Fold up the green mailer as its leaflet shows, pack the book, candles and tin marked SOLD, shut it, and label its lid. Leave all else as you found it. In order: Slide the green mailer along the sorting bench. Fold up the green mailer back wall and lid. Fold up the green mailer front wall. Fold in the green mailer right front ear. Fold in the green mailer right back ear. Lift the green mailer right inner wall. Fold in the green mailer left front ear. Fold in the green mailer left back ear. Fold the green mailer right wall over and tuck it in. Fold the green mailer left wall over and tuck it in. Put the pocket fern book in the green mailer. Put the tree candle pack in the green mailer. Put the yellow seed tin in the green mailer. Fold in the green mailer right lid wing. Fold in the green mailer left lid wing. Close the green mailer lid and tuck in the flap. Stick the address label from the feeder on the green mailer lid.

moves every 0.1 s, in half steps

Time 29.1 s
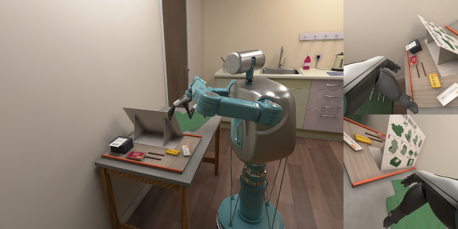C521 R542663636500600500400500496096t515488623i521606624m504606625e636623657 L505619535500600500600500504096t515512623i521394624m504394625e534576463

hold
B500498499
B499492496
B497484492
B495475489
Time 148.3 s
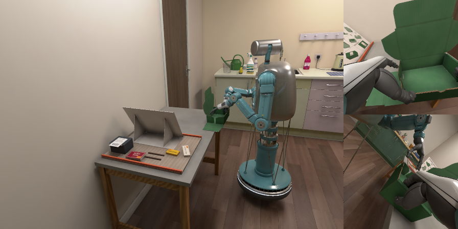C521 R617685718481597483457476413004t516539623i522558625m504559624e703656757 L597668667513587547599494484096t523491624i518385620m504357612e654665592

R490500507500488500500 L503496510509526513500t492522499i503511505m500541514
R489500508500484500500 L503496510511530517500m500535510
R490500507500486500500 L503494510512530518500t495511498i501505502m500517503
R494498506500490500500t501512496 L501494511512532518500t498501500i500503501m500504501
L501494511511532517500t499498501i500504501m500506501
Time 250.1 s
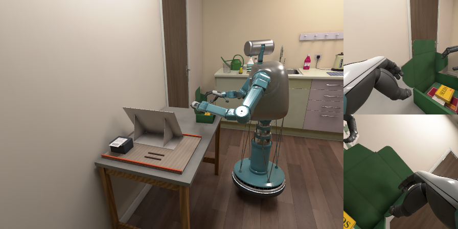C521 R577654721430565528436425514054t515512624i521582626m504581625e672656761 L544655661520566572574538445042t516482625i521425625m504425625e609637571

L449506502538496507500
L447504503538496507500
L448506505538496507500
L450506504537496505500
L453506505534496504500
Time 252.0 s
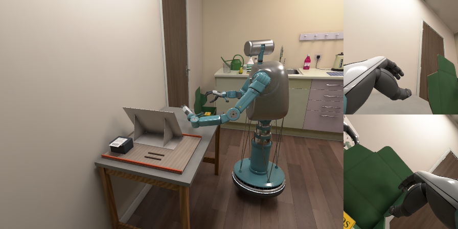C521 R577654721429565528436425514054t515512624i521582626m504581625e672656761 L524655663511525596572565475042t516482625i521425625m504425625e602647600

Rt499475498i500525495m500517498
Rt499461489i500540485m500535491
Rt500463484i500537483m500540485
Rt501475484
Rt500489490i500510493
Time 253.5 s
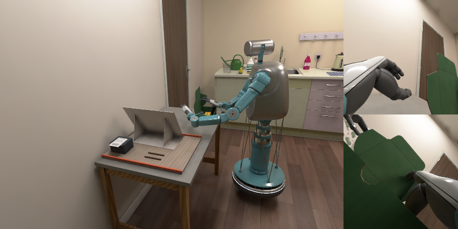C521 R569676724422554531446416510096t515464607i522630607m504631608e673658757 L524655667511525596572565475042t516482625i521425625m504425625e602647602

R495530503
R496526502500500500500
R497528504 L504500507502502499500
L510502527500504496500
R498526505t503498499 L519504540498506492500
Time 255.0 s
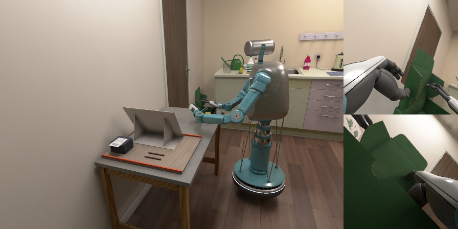C521 R569678724423556530444418511096t513466609i522630607m504629609e673658756 L544657680538524589580540455040t514479624i521425625m504425625e608650596

Rt508493494 L518504550494510485500t502506501
Rt506493493 L509504547494506489500
Rt506492492 L502502529
Rt501492492
Rt499492492m500501500
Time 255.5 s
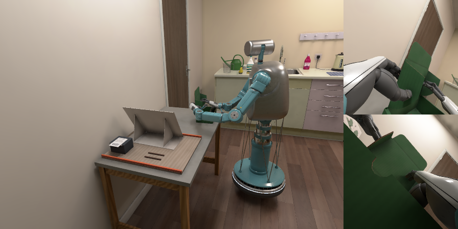C521 R569678724423556530444418511096t514466607i522630607m504630608e673658756 L547657687543524587581533451044t516484624i521425625m504425625e606650599

Rt500492492 Lt501500500
Rt501491492 L497502506t500496500i500504500m500504500
Rt503490492 L495502516500496500500t500495500m500505500
L494502523500494500500i500504500m500505500
Rt504490491 L495502528500494500500t499500500i500504500m500505500
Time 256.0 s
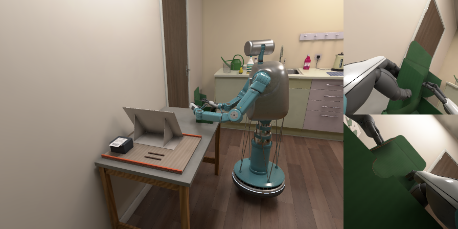C521 R568678724423556530445417511096t513465606i522630607m504631608e672658756 L546657690540524588582533453038t516482625i521429625m504430625e606650600

Rm500499500 L494502526500494500500i500504500m500505500
Rt504490491 L497502524500492500500i500504500m500505500
Rt505489491 L499502523500488500500i500504500m500505500
L501502522500488500500i500504500m500505500
L501502518500490500500i500504500m500505500
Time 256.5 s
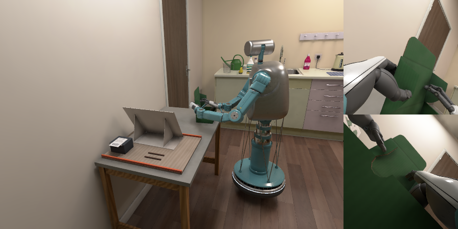C521 R568678724423556530445417511096t514464605i522630607m504630608e672658756 L545657696533524591585534460033t515484625i521435625m504437625e608652603

Rt505489491 L499500512i500504500m500505500
Li500505500m500505500
Rt505489490 Li500505500m500505500
Li500505500m500505500
Li500505500m500505500
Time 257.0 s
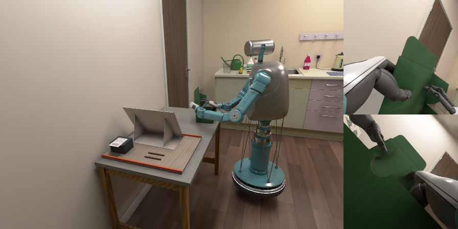C521 R568678724423556530445417511096t515463605i522630607m504630608e672658756 L545657697532525592586534461026t515484625i521442625m504445626e609652603

Li500505500m500505500
Li500505500m500504500
Lt501492499i500502499m500501499
Rm500501499 Lt501485498i500506497m500502498
Lt502479496i499509495m500503497
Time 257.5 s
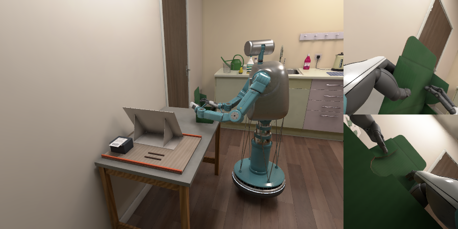C521 R568678725423556530445417511096t515463605i522630607m504630608e672658756 L545657697531524592586534462015t515478624i521446625m504450624e609652603

Lt501481496i499511495m500504498
Rt504489490m499502500 Lt501488498i499512496m500504499
Lt500492499
L497502495t500496499i500506498m500501500
L497502490t500500499i500500499m500498499
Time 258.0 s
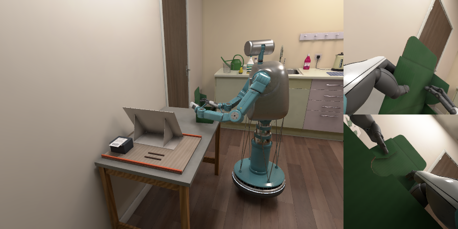C521 R568678724422555530445417511096t515463605i522630607m504630608e672658756 L545657696531524592586534462006t516471623i520447625m504453623e609652603

L496502484t500501499i500499499m500497500
L497502481t500502500i500499499m500497500
L494502476t500502500i500499499m500497500
L490502465t499503500i500499499m500497500
Rm499502499 L484502449t499510501i500487500m500484501
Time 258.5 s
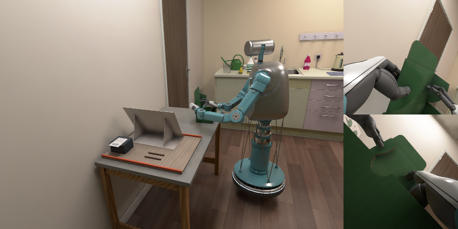C521 R568678724422555530445417511096t515463605i522630607m504630608e672658756 L544657691531525592586534462016t516476623i520441625m504448623e610652599

L482502437t499518500i500478499m500476501e499490464
Rt504489489 L479502432t499519500i500474499m500477501
L479502432t499510500i501486500m500483501
L484502449t500501501i501497501m500492501
Rm500501500 L492502477t500496501
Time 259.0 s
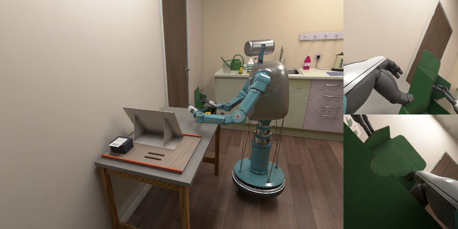C521 R568678724422556530445417511096t514463605i522630607m503631608e672658756 L540657674531524592586534462060t515494624i521417625m504420625e610650591

Rm501501500 Lt500495500
Lt500496500
Rm501500500 Lt500497500
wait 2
Rt505489490 L495502503
hold
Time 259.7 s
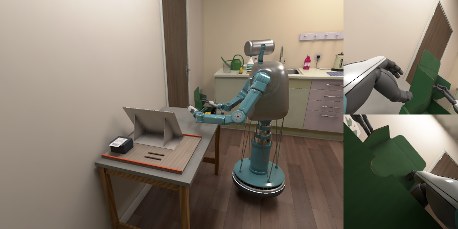C521 R568678725423556530445417511096t515463605i522630607m504631608e672658756 L540657673531524592586534462054t515488624i521419625m504419625e609650592

Rm500499500
hold
hold
L496480500487506505500t500497500i500503500m500503500
L493460499474512511500t500495500i500505500m500505500
L492450498469514514500i500505500
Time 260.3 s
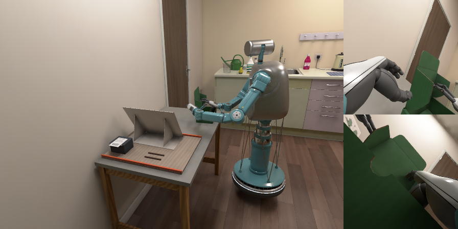C521 R568678725423556530445417511096t515463605i522630607m504631608e672658756 L539654673533531589584533457051t515487624i521420625m504421625e606646589

Rm500500501 L492450498467514515500t500496500i500505500m500504500
L492450498468514517500i500502500m500501500
L491452500468516517500t500491499i500506499m500503499
L490454503469516514500t500499500i500501500m500501500
Rm500499500 L489454506469512514500t500495499i500504499m500503499
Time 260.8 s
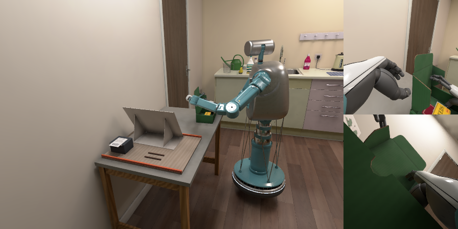C521 R568678725422555530445417511096t515463605i522630607m504631608e672658756 L538641672538563568571528435036t515478624i521428625m504426625e594631584

L490456510474500514500t500503500i500498500m500499500e470448496
L490456515482486517500t500502500e483458484
L487458518488476516500m500499501
L486460521491470516500
L485460526492468518500
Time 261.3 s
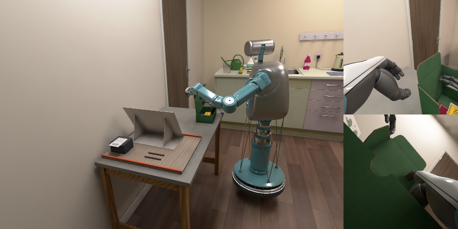C521 R568678725423555530445417511096t515463605i522630607m504630608e672658756 L534630675519578560575527440039t515480624i521426625m504426625e589620582

L486462528492468518500
Rm500501500 L484462529493468517500
L485462531493468517500
L488466532492466518500
L492470536492468515500
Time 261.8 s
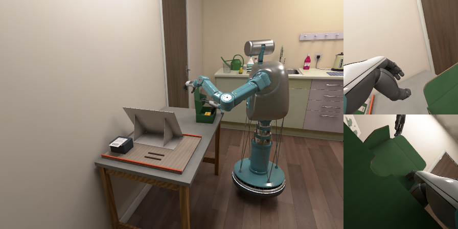C521 R568678725423555530445417511096t515463605i522630607m504630608e672658756 L530620683489583554585537462039t515480624i521426625m504426625e586617587

L501472549495478512500
L514478568497488506500
L526486582
L531496583
L525518559499500498500
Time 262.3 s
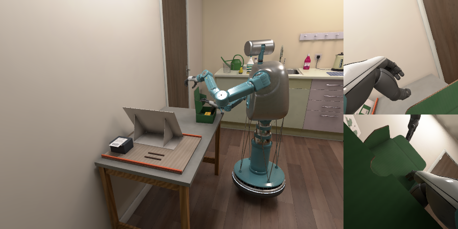C521 R568678725423556530445417511096t515463605i522630607m504630608e672658756 L534614701478584550587540470039t515480624i521426625m504426625e581617605

Rm500501499 L516540530500500496500
L516546505498500492500
L526536493498500492500
Rt504489490 L536524487495500491500e504506482
L543520486494500489500
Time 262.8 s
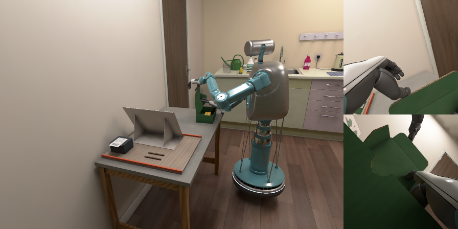C521 R568678724422555530446417511096t515463605i522630607m504630608e672658756 L541622703483585549589535470035t516476624i521426625m504426625e583621606

L544520485495500487500t498506501
Rt504488489m500503500 L543522486494500485500t498507501
L538526486494502485500t498508501
L536530487495502487500t498508501
Rm499505500 L530536488495500487500t498509501
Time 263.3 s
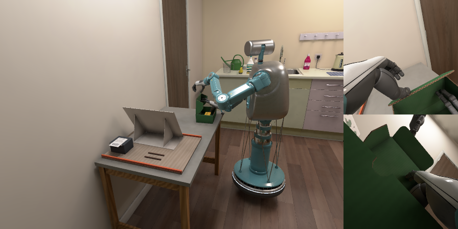C521 R569678724421554531447416510096t514464606i522630607m504628608e673658756 L553627699493589546592523469036t515477624i521426625m504426625e584623603

Rt504487488 L521544493495500487500
L502544499495500487500t499510501
Rm500506499 L485542506494502485500t499511501
Rt504487487 L470532512492502481500t499511501
Rm500506498 L466522514492500481500
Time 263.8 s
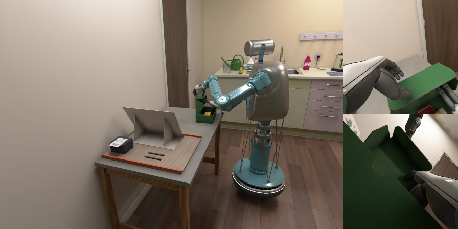C521 R569678724422554531446416510096t514464606i522630607m504629609e673658756 L554635698503591542594511468040t515481625i521426625m504426625e585625605

L477512508495500487500
Lt499502500
Lt499500500
Rm500502498 Lt499499499
R504524503t502495497i500497503m500496503 Lt498498499
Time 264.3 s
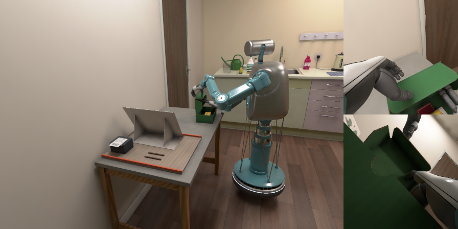C521 R568678724422555530445417511096t514463605i522630607m504633608e672658756 L550637700510591540595503468045t515486625i521426625m504426625e584624607

R507512501503500505500t501507507i500491507m500488508 Lt498497499
R512500501t501512511i500488510m500485511 Lt498496500
R514486501505500509500i500488509m500486510 Lt498495500
R512472501t500508506i500488508m500487508 Lt499494500
R514466497503500510500t500506504i500487508m500487507 L498504501t499494499
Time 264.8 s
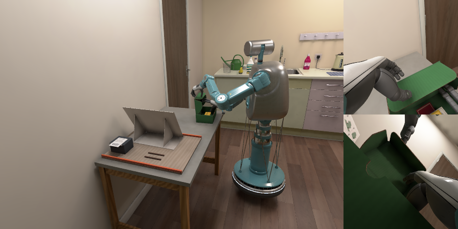C521 R571675724421553531448415509096t515475616i521615619m504615621e675658757 L550637700511591540595503468043t515484625i521426625m504426625e584624607

R516468496503500510500t500505503i500488507m500487505 Lt499494499
R520468494503500510500t500505503i500487505m500488503
R521468493502500508500t500505503i500488502m500489501e506498508
R525466491501500506500t500509504i500491500m500488500e507498510
R529464491502500504500t500510505i500489500m500488500e514498509
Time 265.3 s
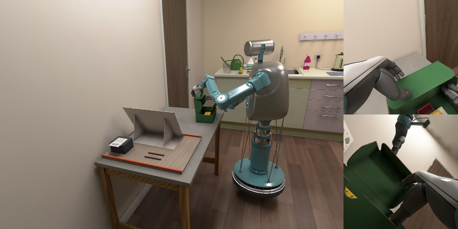C521 R576666723417546532454412508096t515482620i521597626m504598625e677658760 L550637700511591540595503468039t515480624i521426625m504426625e584624607

R536464492500500496500t500512503i500489500m500488500e522498511 Lt499498500
R542468498496500488500t500511502i500487500m500488500e526496515 L500506500
R541476512491498480500t500512501i500489500m500488500e529488528 L509518500494506494500
R536486524488494473500t500510500i500495500m500495500 L520530499488512486500
R524490528484486470500t500507499i500495500m500495500 L530538497488518486500t499499500
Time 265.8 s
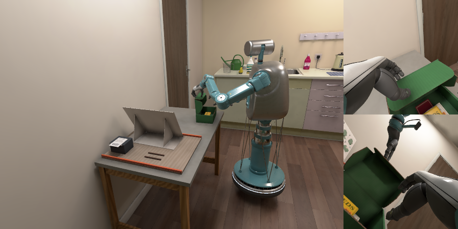C521 R587658724424558527442419511063t515501625i521580625m504579625e684655766 L553639699516592536593498464039t515480624i521426625m504426625e584623608

R513496529480480472500t500509500m500498500 L537538496494520494500m500499500e505510484
R508496532480480475500t500510500 L543532491503520510500e512520464
R509496534481480474500t500511500 L550530487511522521500t500499501e523530449
R507496535481478474500t500502500i500496500m500498500 L550532487516522525500
R506496536481478474500t501513498i499491498m500494498 L550536487516524525500
